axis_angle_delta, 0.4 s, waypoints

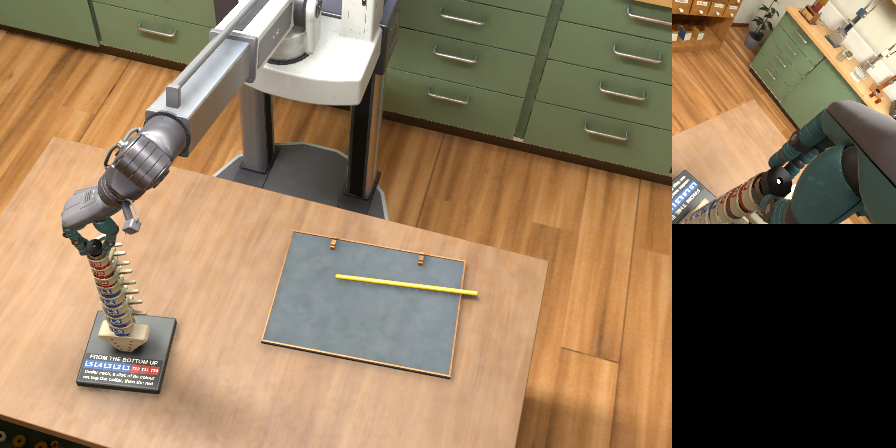R 853 -62 375, 1 -1 -100, 32 -95 1, 22, tips 14 27 123, 24 64 123, 7 63 124, -8 28 65, -17 31 56. Base. Camera 1570 564 1615, -58 -15 -80, -29 96 3

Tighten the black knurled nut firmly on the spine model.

position: 0.1 0.0 0.0; rotation: 0.00 0.02 1.00 44.7; gripper: 2.7; thumb: 0.0 -0.4 0.0; index: 0.0 0.4 0.0; middle: 0.0 0.4 0.0; ring: 0.0 0.0 0.1; little: 0.0 0.0 0.0
base: 0.0 0.0 0.0
